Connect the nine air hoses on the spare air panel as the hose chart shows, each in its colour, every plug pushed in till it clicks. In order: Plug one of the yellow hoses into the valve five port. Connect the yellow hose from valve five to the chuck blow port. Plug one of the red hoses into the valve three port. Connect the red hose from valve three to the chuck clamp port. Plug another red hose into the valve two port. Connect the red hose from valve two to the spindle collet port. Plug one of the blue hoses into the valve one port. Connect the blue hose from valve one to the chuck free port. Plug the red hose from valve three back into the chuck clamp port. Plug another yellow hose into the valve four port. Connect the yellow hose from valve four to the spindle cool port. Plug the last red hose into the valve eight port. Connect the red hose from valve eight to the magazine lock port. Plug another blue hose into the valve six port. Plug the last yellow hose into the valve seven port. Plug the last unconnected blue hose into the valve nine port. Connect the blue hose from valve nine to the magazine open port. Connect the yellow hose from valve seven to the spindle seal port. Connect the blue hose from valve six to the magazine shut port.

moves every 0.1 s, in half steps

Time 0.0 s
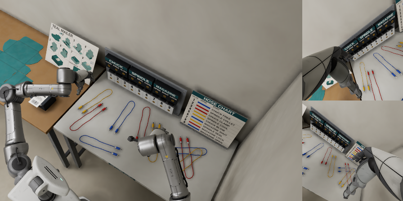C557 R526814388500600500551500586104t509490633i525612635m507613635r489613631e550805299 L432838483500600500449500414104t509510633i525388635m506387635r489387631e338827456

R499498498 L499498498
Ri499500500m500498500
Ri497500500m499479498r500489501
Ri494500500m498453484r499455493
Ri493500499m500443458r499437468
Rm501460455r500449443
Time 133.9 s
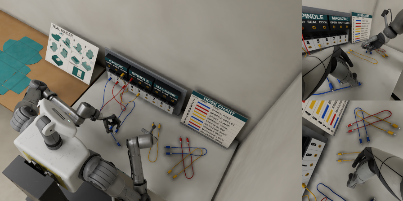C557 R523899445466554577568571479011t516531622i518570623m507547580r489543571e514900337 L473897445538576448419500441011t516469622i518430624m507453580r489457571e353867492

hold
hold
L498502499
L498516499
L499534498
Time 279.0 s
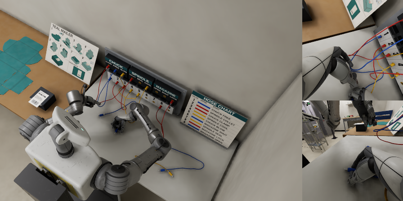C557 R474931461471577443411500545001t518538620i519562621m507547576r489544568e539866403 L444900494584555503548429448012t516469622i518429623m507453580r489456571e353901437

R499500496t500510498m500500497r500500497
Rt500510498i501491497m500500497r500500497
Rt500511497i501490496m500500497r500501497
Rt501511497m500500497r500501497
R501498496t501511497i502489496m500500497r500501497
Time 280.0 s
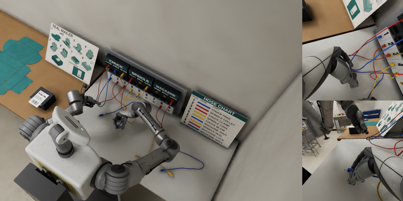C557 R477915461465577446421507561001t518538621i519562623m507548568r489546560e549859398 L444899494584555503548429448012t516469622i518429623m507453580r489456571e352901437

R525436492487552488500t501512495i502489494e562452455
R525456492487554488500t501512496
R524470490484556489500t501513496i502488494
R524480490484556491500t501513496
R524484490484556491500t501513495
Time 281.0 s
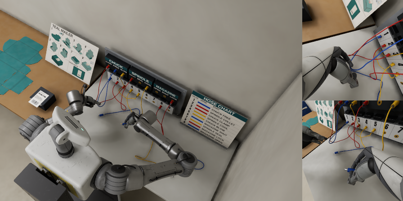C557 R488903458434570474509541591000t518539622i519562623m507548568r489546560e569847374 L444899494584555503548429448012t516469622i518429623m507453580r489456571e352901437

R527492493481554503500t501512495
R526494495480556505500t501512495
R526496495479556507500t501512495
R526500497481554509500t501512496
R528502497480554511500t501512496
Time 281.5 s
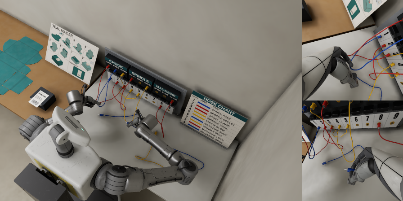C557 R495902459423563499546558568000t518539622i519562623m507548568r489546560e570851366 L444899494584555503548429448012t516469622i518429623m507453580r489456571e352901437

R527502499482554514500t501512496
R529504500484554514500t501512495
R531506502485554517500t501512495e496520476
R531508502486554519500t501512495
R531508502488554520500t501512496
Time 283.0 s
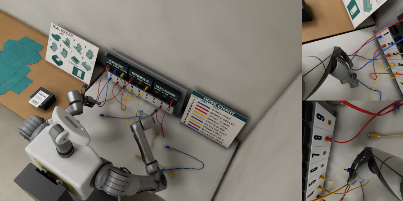C557 R514911486456537582543589482000t518539622i520562623m507548568r489546560e535893364 L444900494584555503548430448012t516469622i518429623m507453580r489456571e353901437

R497514580501524498500e395534579
R499512572501520498500e426510571
R502508567501518498500e456494562
R504506559501514498500e474486555
R505504549501512498500e481486547
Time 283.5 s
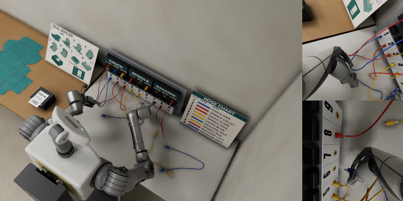C557 R515914504469538587539589476000t518539622i520562623m507548568r489546560e519896381 L444900494584555503548429448012t516469622i518429623m507453580r489456571e352901437

R503500528e488490528
R500498508e495496511
R498496499502500499500t502510496i501489494e499498502
Rt501506498i500494497r500501500
Rt501504499i500495498
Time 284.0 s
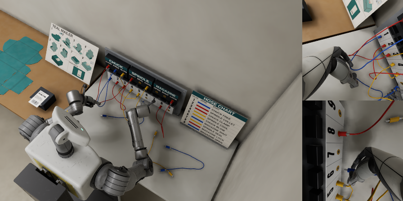C557 R515914507472537588540589476001t518538622i519562623m507548568r489547560e517894384 L444899494584555503548429448012t516469622i518429623m507453580r489456571e352901437

hold
hold
R501498498
R502498499
hold
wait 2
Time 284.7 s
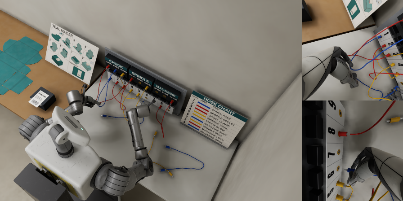C557 R515915507472537588540588476001t518538622i519562623m507548568r489547560e518894384 L444900494584555503548429448012t516469622i518429623m507453580r489456571e352901437

R503496503500504500500t502509497i502491495m500500501r500499501
R506494510498506501500t502513495i502487493
R506494514498508501500t502513495
R507494512500508500500t502513495m500500499r500500499
R508496510
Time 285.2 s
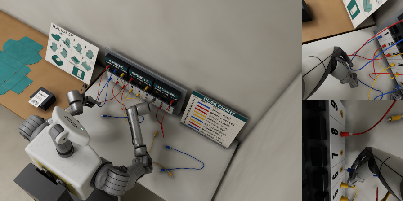C557 R517914510476538589538588473000t518539622i519562623m507548568r489546561e516893387 L444900494584555503548429448012t516469622i518429623m507453580r489456571e352901437

R508496508500502500500t502513495
R506496508
R506498508
R506498508
R505498505
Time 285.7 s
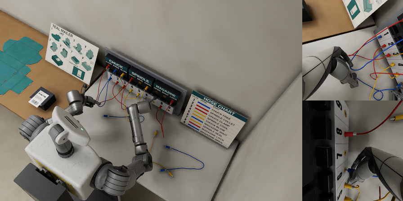C557 R519914513476538589538588472000t518539622i519562622m507548568r489546560e516891390 L444900494584555503548429448012t516469622i518429623m507453580r489456571e352901437

R505498504t502515495i503486493
R504498501t503518493i504483491
Rt503521491i504481489
Rt504524489i505478486
Rt504527487i506476484
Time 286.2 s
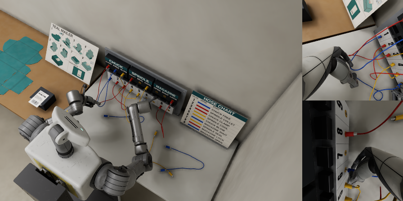C557 R519914513477538589538588472000t518539622i519561623m507548568r489546560e516891390 L444900494584555503548429448012t516469622i518429623m507453580r489456571e352901437

Rt504530485i506474482
Rt504529485
R505498504t504529484
R507500506t504529484i506473481
R510498509t504529485
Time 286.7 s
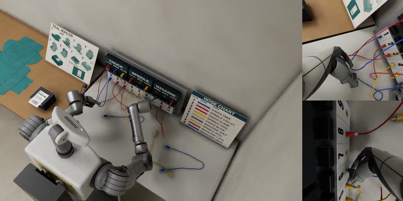C557 R519914514476538589538588472000t518539622i519561623m507548568r489546560e516891391 L444899494584555503548429448012t516469622i518429623m507453580r489456571e352901437

R510498509t504529485
R511498513t504529485
R512498516t504529485
R514498518t503529485i506474482
R516498519t503529485
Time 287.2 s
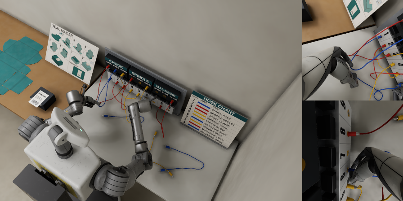C557 R520914515476538589538588472000t518539622i519561622m507548568r489546560e516890392 L444899493584555503548429448012t516469622i518429623m507453580r489456571e353901437

R516500519t503529485
R516500519t503529485
Rt503529485
Rt504529486
Rt504529486
Rt504529486
Rt502523490i504480488
R507500506t501508498i502492497
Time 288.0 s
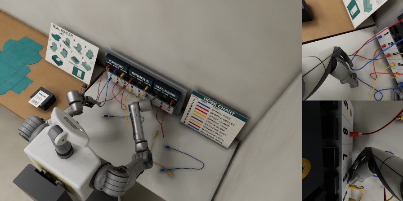C557 R521914516476538589538588472000t518538621i519561622m507548568r489546560e517889394 L444899493584555503548429448012t516469622i518429623m507453580r489456571e353901437

R504500501t500499500i500500501e508496502
Ri500501500
Rt500499500i499502500
hold
Rt500498500i499504500
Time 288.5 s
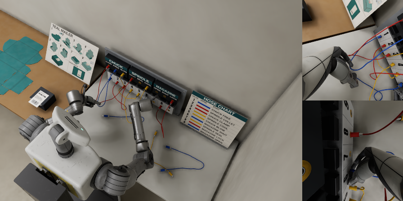C557 R521914517477538589538588472003t517536621i519562622m507548568r489546560e518889393 L444900494584555503548429448012t516469622i518429623m507453580r489456571e353901437

Rt499495501i499506501m500499504r500499503
R501496496t499494501i499506501m500498507r500498506
R504488478t499494501m500499509r500497507
R508480457t499495501m500500507r500499506
R506476433t500500501i500501500m500501505r500500505
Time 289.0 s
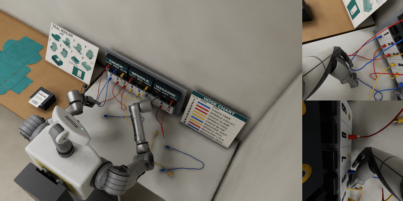C557 R522912513477538589538588472013t516529622i518569623m507546577r489543568e519891390 L444900494584555503548429448012t516469622i518429623m507453580r489456571e352901437

R500476417t500502500
R484478398499498498500r500500502e509534428
R478482390496498493500
R497482399486496475500m499500501e495524449
R523482417478494461500e489512478
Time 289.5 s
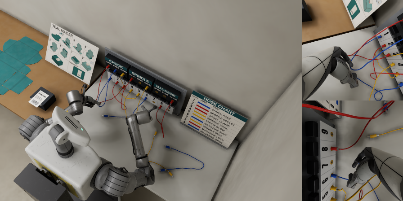C557 R520907488479544588545584469012t516531622i518570623m507547580r489544571e519899373 L444899493584555503548429448012t516469622i518429623m507453580r489456571e352901437

R538484438472492453500m500500501e501500498
R542490447471492448500e505496504
R537496440471494446500e502502492
R529504425471494446500e487514473
R519512410473494447500e470528452
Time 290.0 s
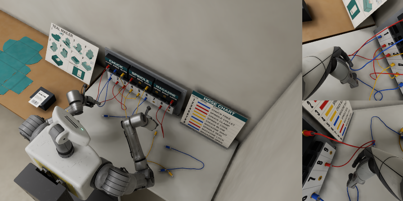C557 R531906471500569572578546457012t516531622i518570623m507547580r489544571e519900369 L444900494584555503548429448012t516469622i518429623m507453580r489456571e352901437

R510524397473494447500e457536432
R507538398475496447500e450538418
R507552413478496452500e449532415
R509558453486498469500e466518443
R511552489494500484500
